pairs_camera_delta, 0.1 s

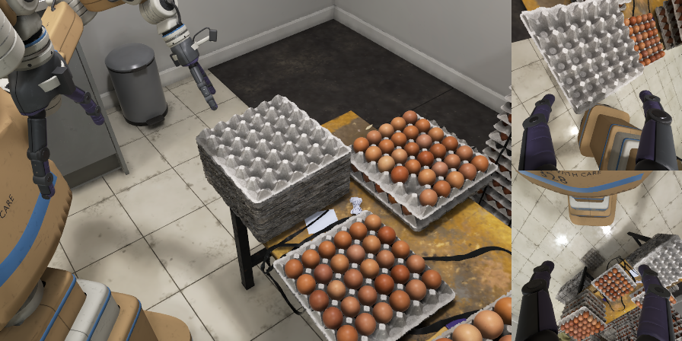R -256 -30 634, 7 70 71, 21 -71 67, 126, tips 0 -74 146, 0 74 147. L -106 -180 1096, 47 79 40, 11 40 -91, 126, tips 0 75 146, 0 -74 147. Camera 937, -6 -70 -71

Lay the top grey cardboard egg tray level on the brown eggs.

L: position x=+22 y=+34 z=+9 rotation rx=+3.8 ry=+3.5 rz=+2.5
